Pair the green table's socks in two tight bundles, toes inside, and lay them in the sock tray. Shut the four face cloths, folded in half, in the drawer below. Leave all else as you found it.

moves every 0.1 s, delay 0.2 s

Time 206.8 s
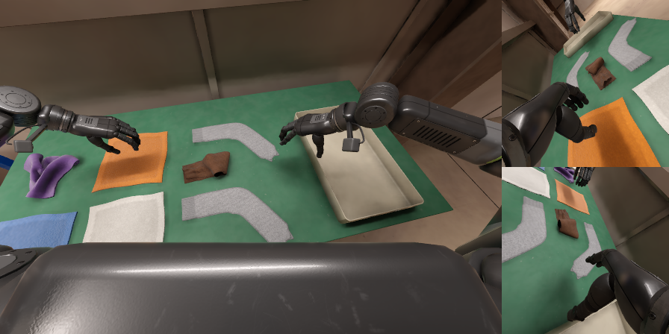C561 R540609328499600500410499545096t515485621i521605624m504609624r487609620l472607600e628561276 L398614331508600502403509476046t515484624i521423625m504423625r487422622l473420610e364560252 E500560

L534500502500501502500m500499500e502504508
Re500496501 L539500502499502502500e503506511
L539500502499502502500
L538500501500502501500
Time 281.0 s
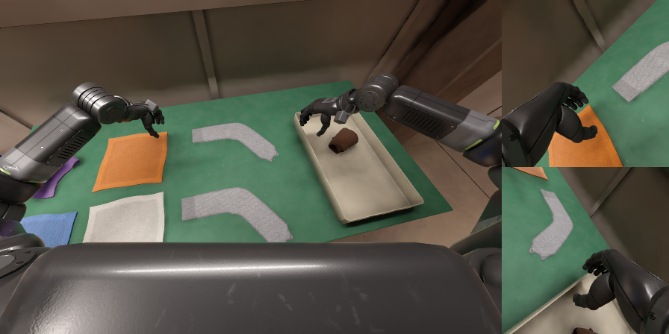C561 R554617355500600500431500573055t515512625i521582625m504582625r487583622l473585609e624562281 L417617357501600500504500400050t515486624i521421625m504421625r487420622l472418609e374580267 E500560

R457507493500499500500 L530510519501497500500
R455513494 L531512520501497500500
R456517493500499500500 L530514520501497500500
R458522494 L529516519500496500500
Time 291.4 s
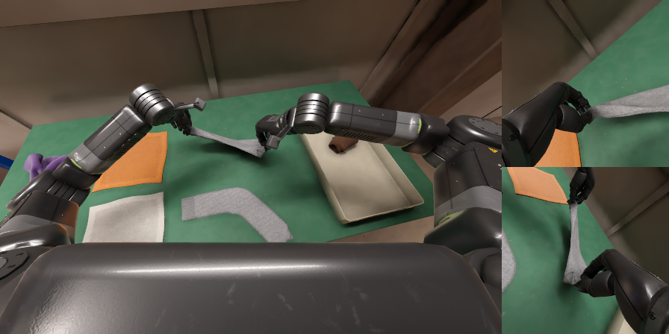C561 R513617337500600499430501571000t514551620i517557626m504555625r487550622l472552609e607568299 L444617355500600499516499401000t517457622i521442625m504444625r487449622l473446609e389591282 E500560

L501495493 B451493501
B443492501
B441491501
B445492500
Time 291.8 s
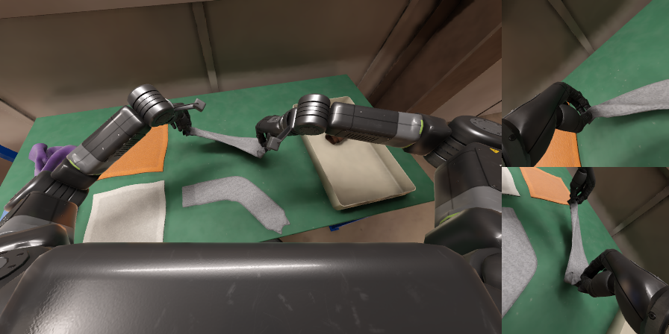C561 R513617335500600499430501571000t514551620i517557626m504555625r487550622l472552609e607568300 L444617353500600499516499401000t517457622i521442625m504444625r487449622l473446609e388591283 E500560

B455493500
B468495500
B483498500
hold
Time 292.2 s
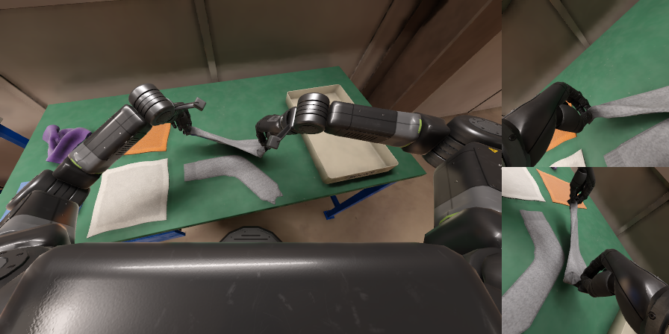C561 R513616337500600500430500571000t514551620i517557626m504555625r487550622l472552609e606568303 L443616355500600500516500401000t517457622i521442625m504444625r487449622l473446609e389591285 E500560

hold
hold
hold
hold
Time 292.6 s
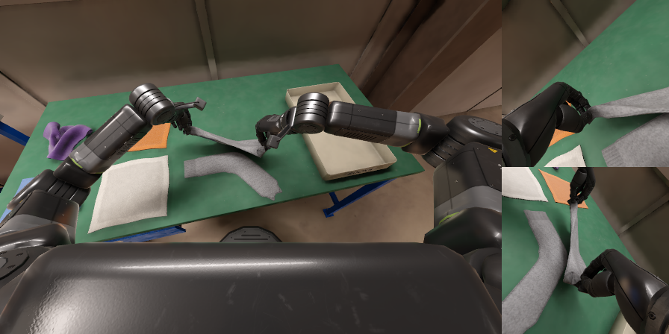C561 R513617337500600499430501571000t514551620i517557626m504555625r487550622l472552609e607568299 L444617355500600499516499401000t517457622i521442625m504444625r487449622l473446609e389591281 E500560

hold
hold
hold
hold
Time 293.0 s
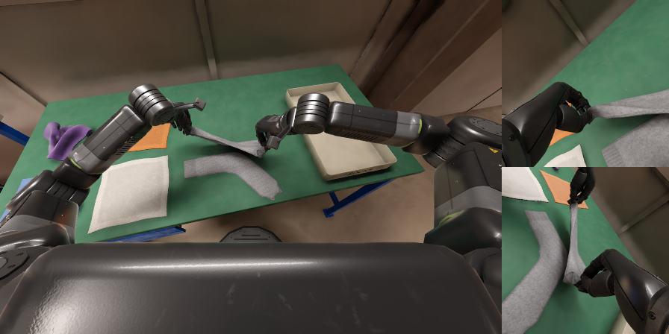C561 R513617337500600499430501571000t514551620i517557626m504555625r487550622l472552609e607568299 L443617355500600500516500401000t517457622i521442625m504444625r487449622l473446609e389591282 E500560

hold
hold
hold
hold
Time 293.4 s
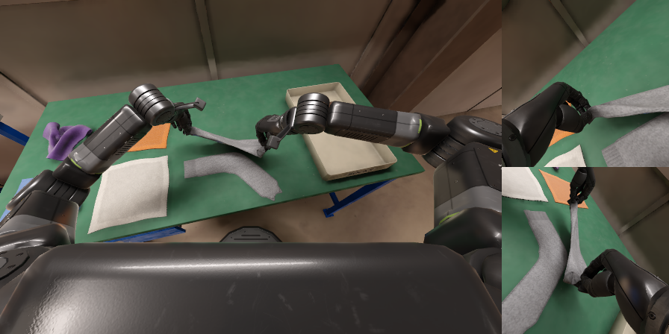C561 R513617337500600499430501571000t514551620i517557626m504555625r487550622l472552609e607568299 L444617355500600499516499401000t517457622i521442625m504444625r487449622l473446609e389591282 E500560

hold
hold
R502502496 L502502495
R504505491 L504505491
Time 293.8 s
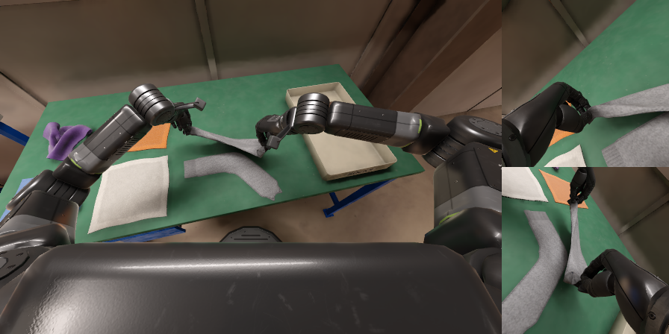C561 R513617337500600499430501571000t514551620i517557626m504555625r487550622l472552609e607568299 L444617355500600499516499401000t517457622i521442625m504444625r487449622l473446609e389591282 E500560

R506508486 L505509485
R506510482 L505510481
R506511479501500500500 L505511478
R504511478 L503511478501501500500
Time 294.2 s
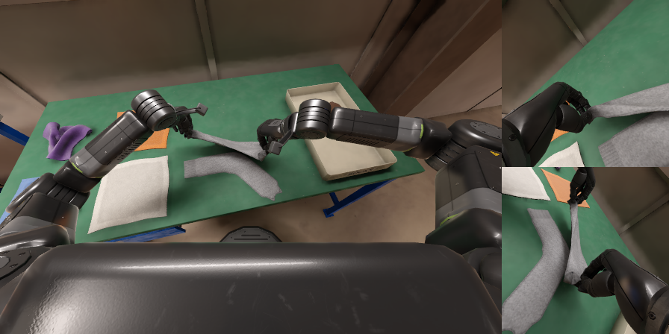C561 R514619333500600499430501571000t514551620i517557626m504555625r487550622l472552609e608569297 L445619351500600500516500401000t517457622i521442625m504444625r487449622l473446609e389592280 E500560

R500510477 L500510477
R496509477 L496509476500500500500
R493509477 L494509477
R494511478 L494510479
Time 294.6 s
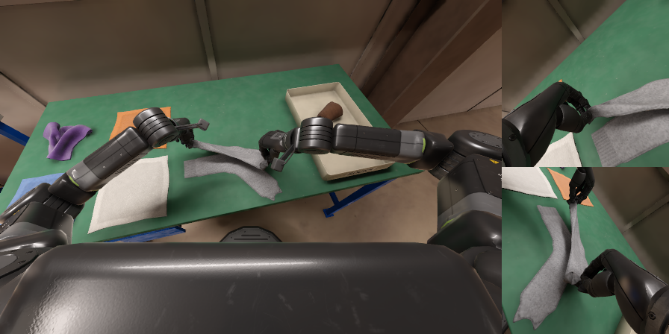C561 R515624325500600500430500571000t514551620i517557626m504555625r487550622l472552609e610573294 L445623343500600500515501401000t517457622i521442625m504444625r487449622l473446609e386594275 E500560

R495514480 L495514481
R496517482 L496517482
R497519485 L497520484
R497521487 L497521487
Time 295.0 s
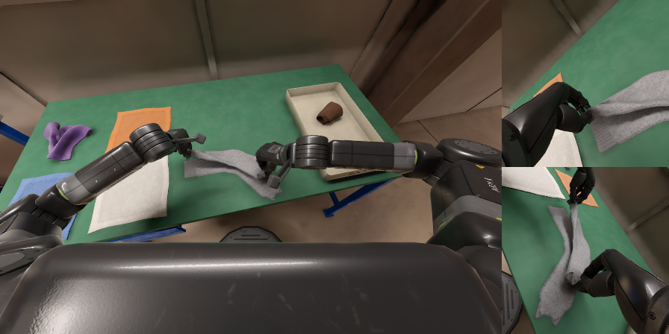C561 R513628318500600500430500571000t514551620i517557626m504555625r487550622l472552609e609577293 L443628335500600500515500401000t517457622i521442625m504444625r487449622l473446609e382593268 E500560

R498523490e498511495 L498522490
R499523493 L498522493
R500519496t505520488 L500519496
R500515498 L500515498
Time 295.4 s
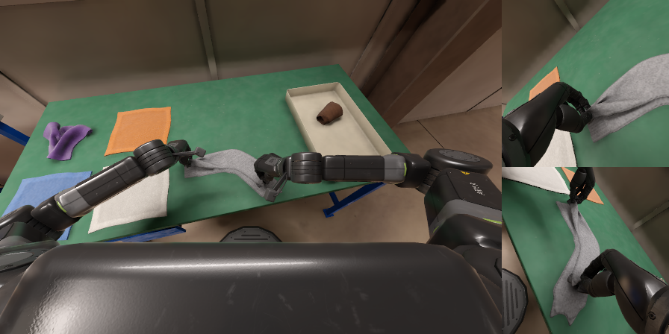C561 R512637313500600500430500571000t514551620i517557626m504555625r487550622l472552609e608583291 L442637331500600500515500401000t517457622i521442625m504444625r487449622l473446609e380594262 E500560

R500508499 L501507499
hold
hold
hold
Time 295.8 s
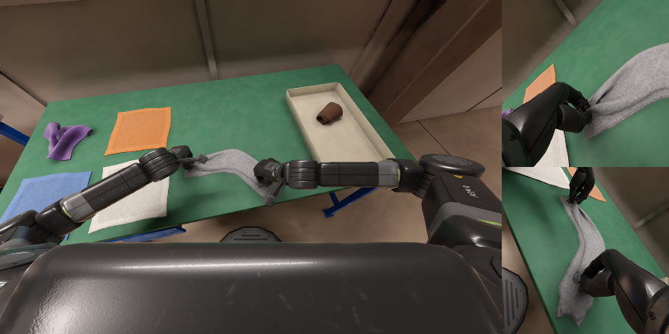C561 R512642312500600500430500571000t514551620i517557626m504555625r487550622l472552609e608586290 L442642330500600500515500401000t517457622i521442625m504444625r487449622l473446609e381596260 E500560

hold
hold
L501500501
hold
L501500501
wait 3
R501499499 L500498499
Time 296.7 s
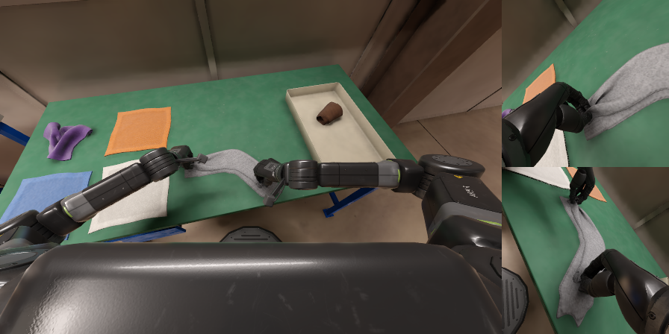C561 R512642312500600500430500571000t514551620i517557626m504555625r487550622l472552609e608586290 L442642330500600500515500401000t517457622i521442625m504444625r487449622l473446609e381596260 E500560

R501497498 L500497498
R502496497 L500496497
R503495496 L500496496
R503497494499499501500 L499497494
R503498493 L499498493
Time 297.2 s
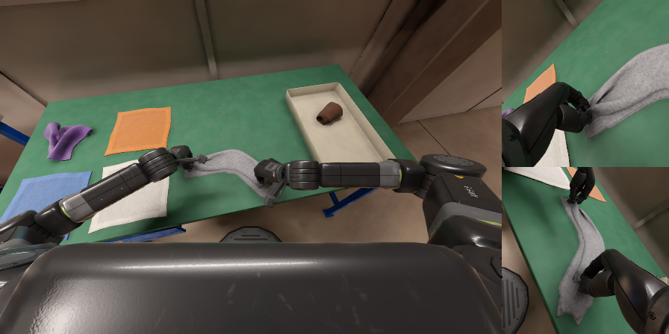C561 R512641312500600500430500571000t514551620i517557626m504555625r487550622l472552609e608586289 L442641330500600500515500401000t517457622i521442625m504444625r487449622l473446609e380595260 E500560

R502499494 L500499494
R501499496 L500500496
R500501499 L500501500
R500502501 L499503503
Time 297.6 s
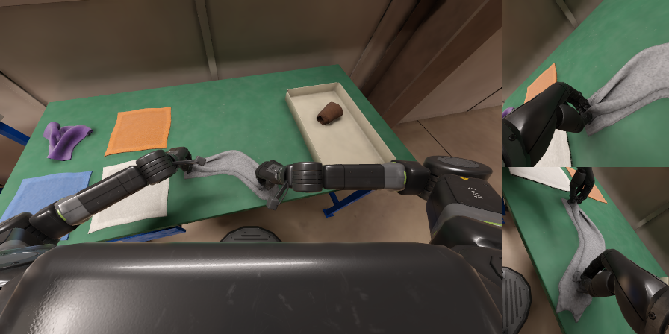C561 R513640309499600499429500571000t514551620i517557626m504555625r487550622l472552609e610585288 L442641328500600500515500401000t517457622i521442625m504444625r487449622l473446609e379595259 E500560

R499503503 L500503505
R499502504 L500503505
L500501503e498497503
Le498497502
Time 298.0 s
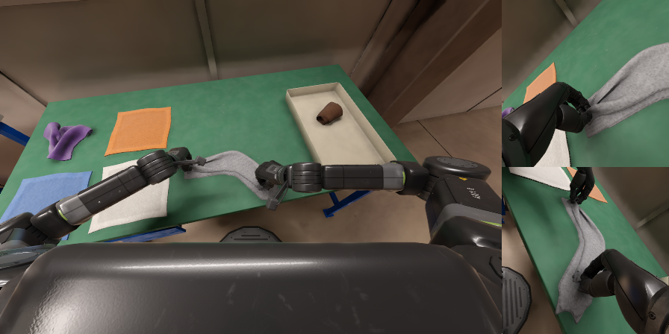C561 R513641310499600499429500571000t514551620i517557626m504555625r487550622l472552609e609586288 L441642328500600500515500401000t517457622i521442625m504444625r487449622l473446609e380595259 E500560

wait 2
R501500500
hold
Rt504517491i503480492m501492497r500501500l500501500 Lt502476488i499518494m500508497r500499500
R501500499t502504498i503488495m501497498r500505500l500504501 Lt500488495i499510497m500503498r500496500l500496500
R502500498t501488504i501499499m500504500r500508500l500509500 Lt499506501i499499500m500496500r500490500l500494500
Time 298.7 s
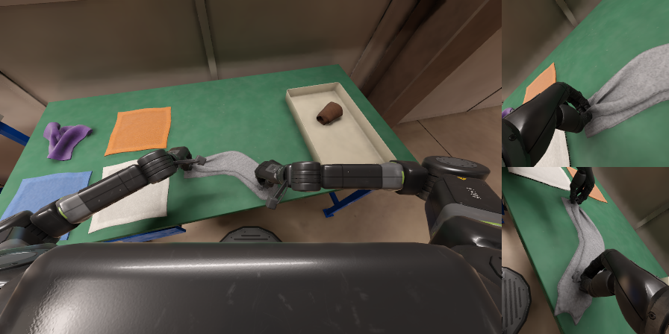C561 R512641310499600499429500571000t514551620i517557626m504555625r487550622l472552609e609586288 L441642329500600500515500401000t517457622i521442625m504444625r487449622l473446609e379594259 E500560

Rt500480505i500507500m500508501r500512500l500508500 Lt498512502i499494500m500493500r500490500l500491500
R502499498t501483504i501504500m500506501r500507500l500506500 Li500495500l500493500
R502499498t500486501i501508500m500507500r500508500l500508500 Lt499512501i500493500m500493500r500493500l500492500
R503499498t500495500i500503500m500503500r500503500l500505500 Lt500505500i500496500m500496500r500496500
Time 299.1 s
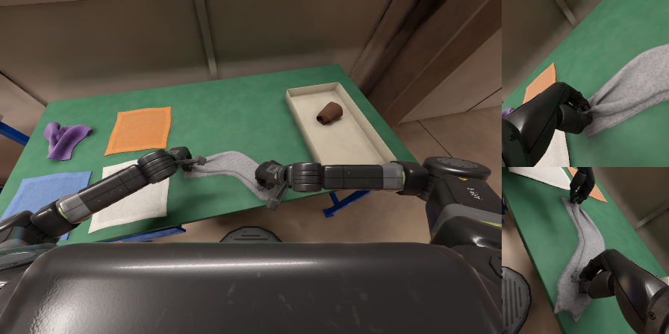C561 R513642310499600499429500571001t515541623i520557625m504558625r487558621l472560609e610586288 L441642329500600500515500401007t516463623i521441625m504440625r487440622l473440609e379594259 E500560

R502500498t500493500i500507500m500506500r500507500l501508500 Lt500506500i500494500m500494500r500494500l500493500
R502500498t500497500i500504500m500503500r500504500l500504500 Lt500503500
R502500498t500494500i500507500m500506500r500506500l500506500 Lt500506500i500494500m500494500r500494500l500494500
R502499498t500496500i500504500m500504500 Lt500504500i500496500
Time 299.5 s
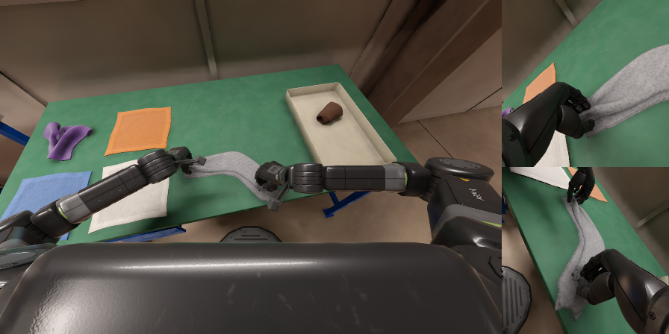C561 R514641309499600499429500571021t515529624i521564625m504565625r487565621l472567609e610586287 L441642329500600500515500401024t515473624i521434625m504433625r487433622l472431609e379594259 E500560

R502499498t500494500i500506500m500506500r500506500l500506500 Lt500506500i500494500m500494500r500494500l500494500
R502499498r500504500 Li500496500l500496500
R502500499t500494500i500506500m500506500r500506500l500506500 Lt500506500i500494500m500495500r500494500l500494500
R502500499m500504500r500504500
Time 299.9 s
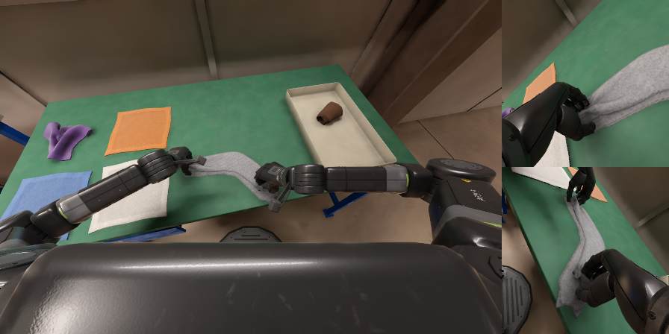C561 R514641308499600499429500571033t515523624i521571625m504571625r487572621l472574609e611586287 L441642329500600500515500401037t515479624i521427625m504427625r487427622l472425609e379594259 E500560

R502500499t500494500i500505500m500505500r500505500l500505500 Lt501506500i500495500m500495500r500495500l500495500
R502499498
hold
Rm500501500 Lt500501500
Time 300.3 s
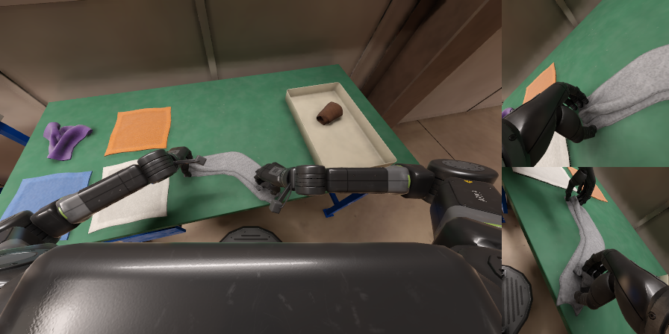C561 R515642308499600499429500571046t515517624i521577625m504577625r487578621l472580609e611585286 L441642329500600500515500401049t515485624i521421625m504421625r487420622l472418609e379594259 E500560

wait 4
R501500501
hold
hold
hold
L500491500t500498500i500501500m500501500r500501500l500502500
L500481500500501499500t500494500i500503500r500506500l500506500
L500471501500503499500t500497500i500502500m500502500r500502500l500501500
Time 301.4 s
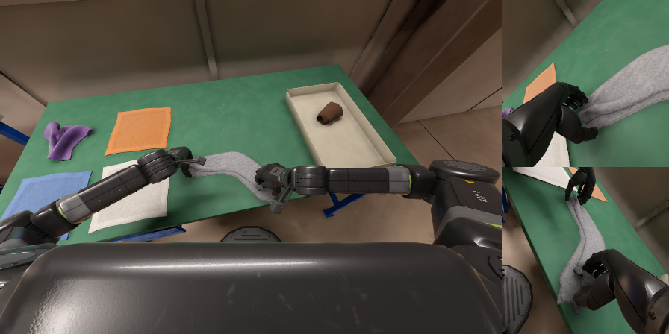C561 R515642308499600499429500571051t515514624i521579625m504580625r487580621l472582609e612585286 L441642329500600500515500401054t515488624i521419625m504419625r487419622l472417609e379594259 E500560

R500500500 L500469500500505500500t500495500i500503500r500505500l500504500
L499471500500510500500t501487498i500507499m500504499r500504500l500504500
L497476499500514500500t500499500i500501500m501500500r500499500l501500500
L493479500500518500500t499504500m500501500l500497500
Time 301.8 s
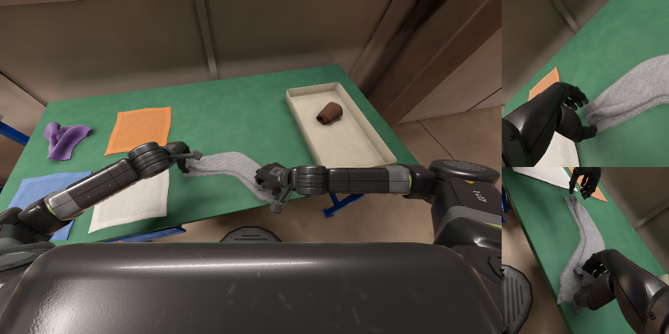C561 R515642308499600499429500571051t515514624i521579625m504580625r487580621l472582609e612585286 L441633329501600500512500401047t515484624i521422625m504421625r487423622l472420609e378591261 E500560

L491481499500519500500t499507501m500500501r500497500
L488482499500519500500
L485483498500518500500
L482484498500518500500
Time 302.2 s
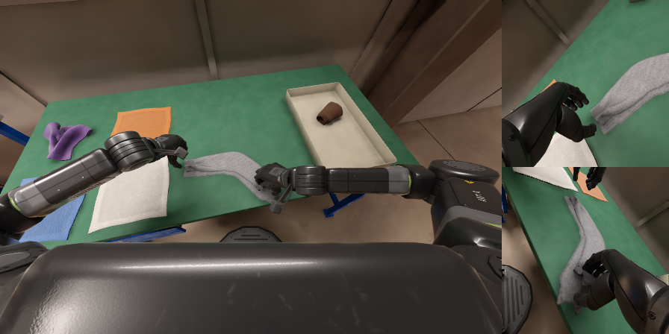C561 R515642308499600499429500571051t515514624i521579625m504580625r487580621l472582609e612585286 L439625329500600500491500400045t515482624i521423625m504422625r487422622l472420609e372581259 E500560

L480486497500519499500
L477487497500519499500
L475488497500518500500
L472490497500518500500
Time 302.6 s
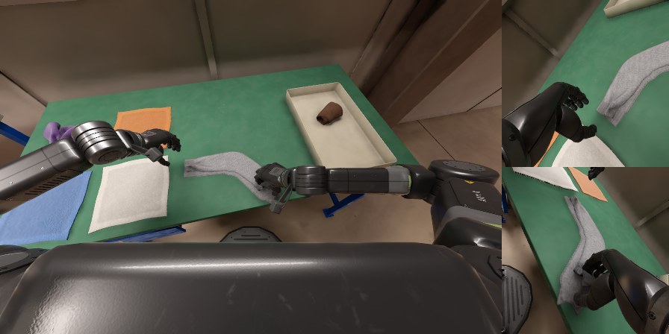C561 R515642308499600499429500571051t515514624i521579625m504580625r487580621l472582609e612585286 L432619328500600500467500406046t515484624i521423625m504423625r487422622l472420609e366567252 E500560

L470492497500519500500
L467494497500519500500
L467495497500518500500
L472496497500515500500
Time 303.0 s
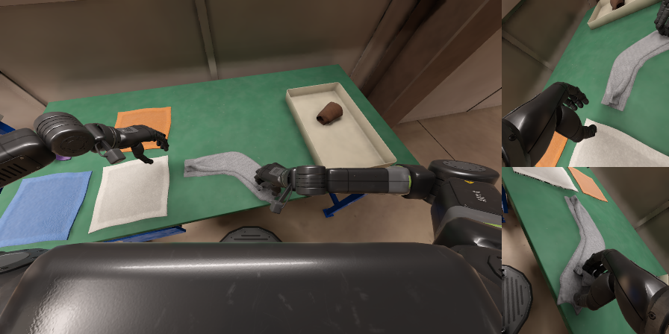C561 R515642308499600499429500571051t515514624i521579625m504580625r487580621l472582609e612585286 L422615327500600500445500417046t515484624i521423625m504423625r487422622l472420609e363553245 E500560

L478497497500512500500
L488498498
L496498500500503500500
hold
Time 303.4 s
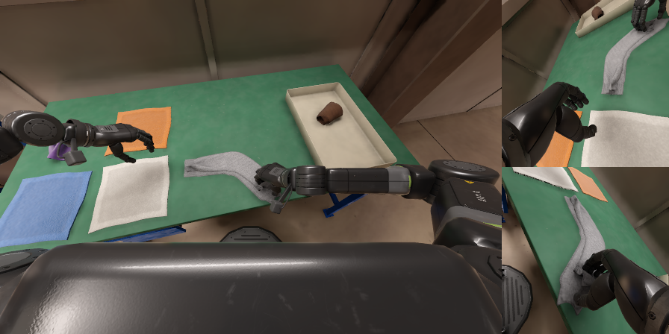C561 R515642308500600499429500571051t515514624i521579625m504580625r487580621l472582609e612585286 L411614326500600500429500429046t515484624i521423625m504423625r487422622l472420609e363546242 E500560

hold
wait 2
L501500500
hold
hold
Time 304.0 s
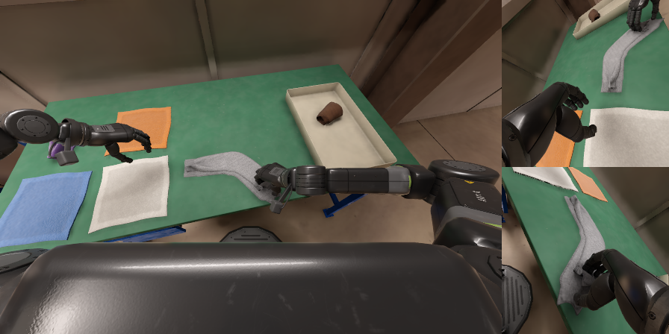C561 R515642308500600499429500571051t515514624i521579625m504580625r487580621l472582609e612585286 L409614326501600500427501431046t515484624i521423625m504423625r487422622l472420609e363545242 E500560

R501500501
R500501501
R499502502
R499503502
R499503502
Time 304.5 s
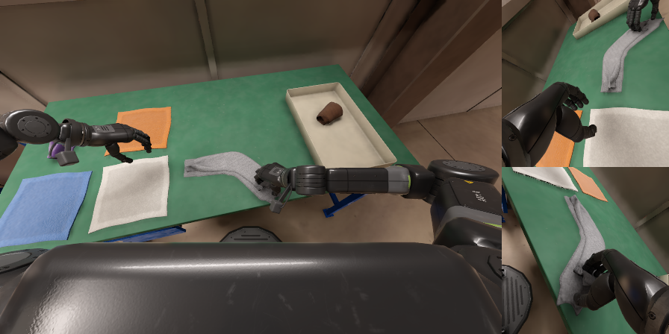C561 R515642308500600499429500571051t515514624i521579625m504580625r487580621l472582609e612585286 L409614326501600500427500431046t515484624i521423625m504423625r487422622l472420609e363545242 E500560

R500503501
hold
hold
Ri500502501m500502501
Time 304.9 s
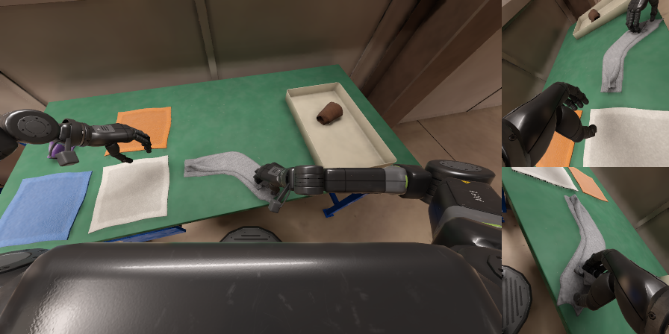C561 R514643309499600500429500571050t515514624i521579625m504579625r487580621l472582609e611586286 L409614326501600500427501431046t515484624i521423625m504423625r487422622l472420609e363545242 E500560

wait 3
Rt500503500i500499500m500500501r500495500l500495500
R500502501t501507500i500496500m500498500r500494500l500494500
R500502502t500505500i500496500m500496500r500496500l500497500
R499502502t500507499i500495499r500496500l500496500
Rt500501500r500498500l501498500
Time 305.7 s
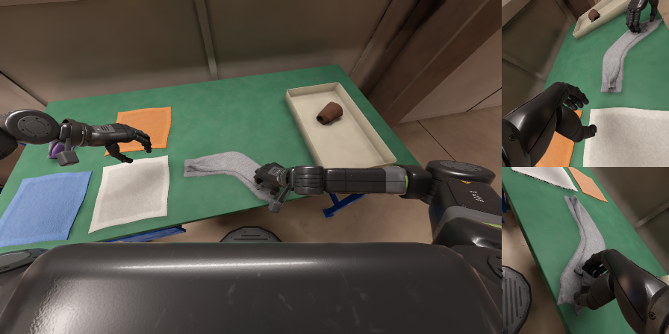C561 R514643309499600500429499571046t515517624i521578626m504578625r487576621l472578609e611586286 L409614326501600500427501431046t515484624i521423625m504423625r487422622l472420609e363545242 E500560

R500502501t500501500i500498500r500497500l501496500 L502499500
R500502502t501509499i500494500m500498500r500497500l500496500
R499502502t502523495i500487498m500494499r500497500
R499502502t503533488i499481495m500490497r500497500l500497500
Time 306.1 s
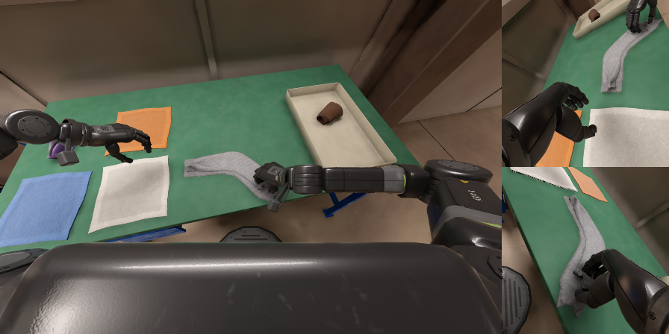C561 R514643309499600500429499571038t515521624i521574625m504575625r487573621l473574609e611586287 L409614326501600500427500431046t515484624i521423625m504423625r487422622l472420609e363545242 E500560

R499502502t502526489i499483495m500490498r500495500l500496500
Rt501515494i500488497m500492499r500494500l500494500
R499501502t501509497i500490498r500494500l500495500
Rt501512495i500488496m500495499r500495500l500495500
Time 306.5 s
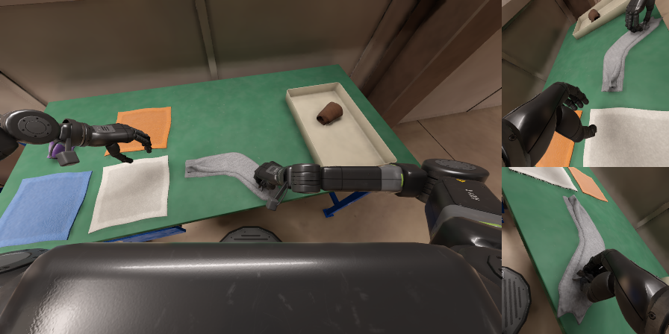C561 R513643310499600500429500571001t517546617i520560623m504565622r487568621l472570609e610587287 L410614326501600500427500431046t515484624i521423625m504423625r487422622l472420609e363545242 E500560

R499502502t501512495i499488496m500495499r500495500l500496500
R499502502t501515493i499486495m500494499l500496500
R499502503r500497500
R499502503t502516493i500484495m501494499
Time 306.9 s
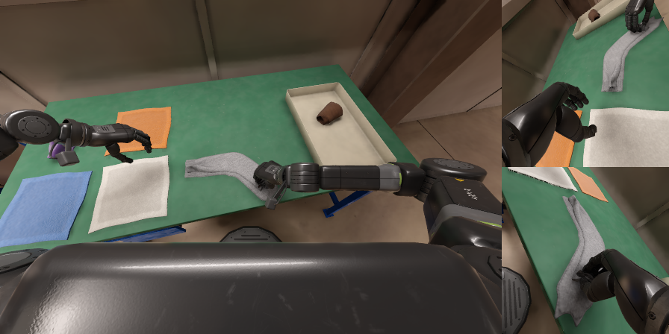C561 R512643311499600500429500571000t517546618i521560624m504561623r487561621l472563609e609587288 L410614326501600500427501431046t515484624i521423625m504423625r487422622l472420609e363545242 E500560

Rt502517492m501494498r500498500l500498500
R499502502i500483494r500498500
R499502502t502519491i500482493m500493497r500497500l500498500
hold
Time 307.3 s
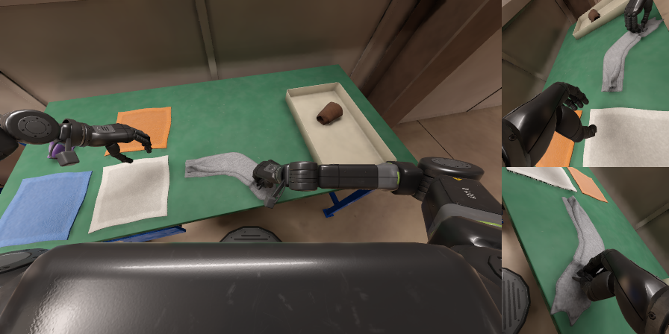C561 R511643312499600500429500571000t517546619i520560625m504559624r487558622l472560609e608587289 L410614326501600500427501431046t515484624i521423625m504423625r487422622l472420609e363545242 E500560

hold
Rl501499500
Rm500492497
hold
Rt501519490
Ri498481493l500499500
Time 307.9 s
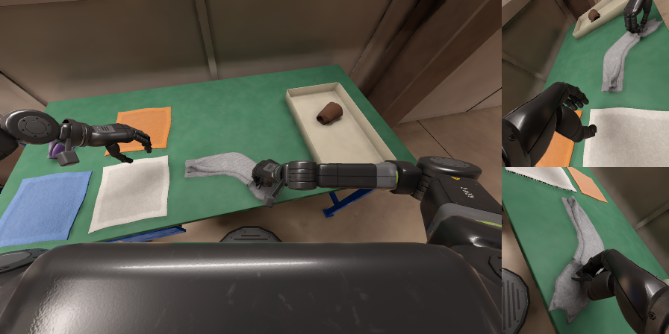C561 R511643312499600500429500571000t518546619i522560625m504559624r487556622l473557609e608587289 L410614326501600500427501431046t515484624i521423625m504423625r487422622l472420609e363545242 E500560

hold
Rr500499500
R501499501t501520490m501492497
R501497501499500499500r501498500
R500495501498501497500
R499491502497501496500t501521489i498480492m500491496l500499500
R498486503496501495500
R497484505494500494500i498479492
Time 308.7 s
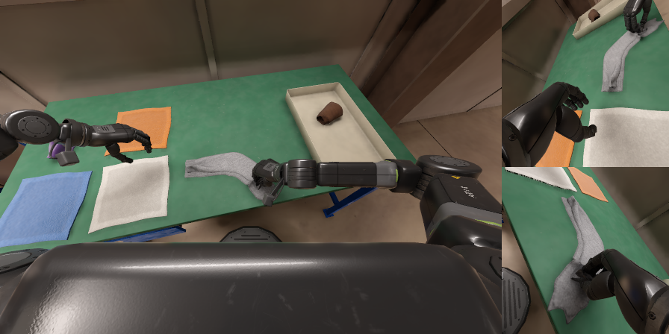C561 R511642312501600499429502571000t518546620i522560626m504559625r488555622l473556609e607587290 L410614326501600500427501431046t515484624i521423625m504423625r487422622l472420609e363545242 E500560

R496485505493500493500
R494487507493500492500r500499500
R493488507493500493500t501522489l500499500
R494490507494500494500
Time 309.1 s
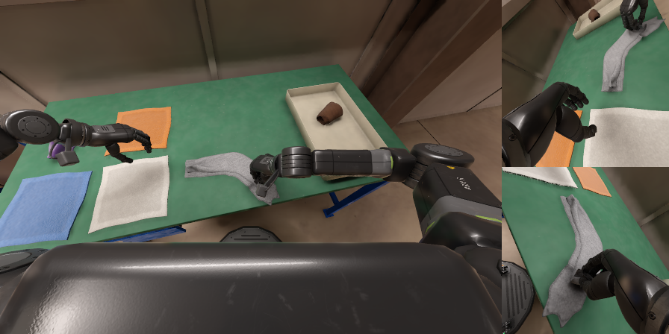C561 R510637313508599491430512571000t518546620i523560626m504558624r488554622l473556609e603583296 L410614326500600500427500431046t515484624i521423625m504423625r487422622l472420609e363545242 E500560

R496493505495500496500
R498496503i496479491m501491496r500499500
R500498501499500499500i496478491m501490496
Rt502522488
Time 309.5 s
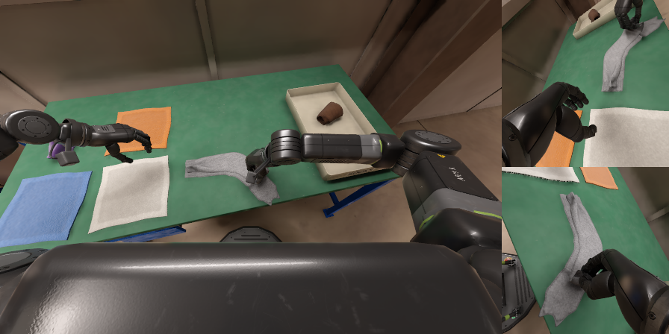C561 R508633315516597484432523569000t518546621i523560626m504558625r488554622l473555609e596580302 L410614326501600500427500431046t515484624i521423625m504423625r487422622l472420609e363545242 E500560

R501500500
Rt504523488r500499500
Rl500499500
R500500500
R499500501
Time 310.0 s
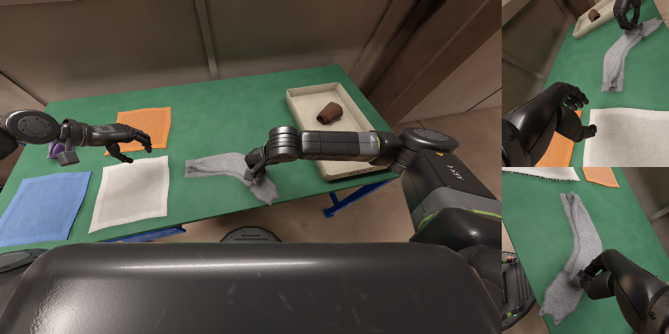C561 R508633316517597483432525569000t515546621i516561626m504558625r488552622l473554609e595580303 L410614326501600500427500431046t515484624i521423625m504423625r487422622l472420609e363545242 E500560

R497502503500500499500
R495504505499500499500
R494506506
R495507505499499499500
R497509503
